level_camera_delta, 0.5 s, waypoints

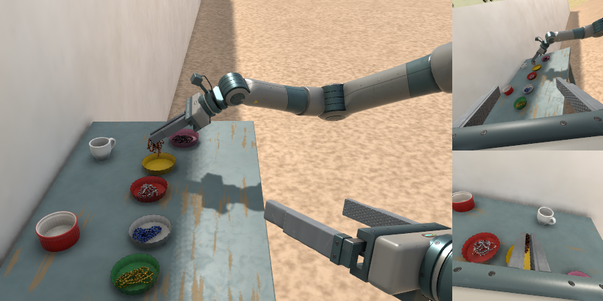R -203 548 983, -85 52 -6, -7 0 100, 10. L 114 336 402, -51 27 81, 84 32 43, 128. Camera 1472, 0 52 86, 100 1 0

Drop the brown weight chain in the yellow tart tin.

R501574500500500500490 L500500500500500500500
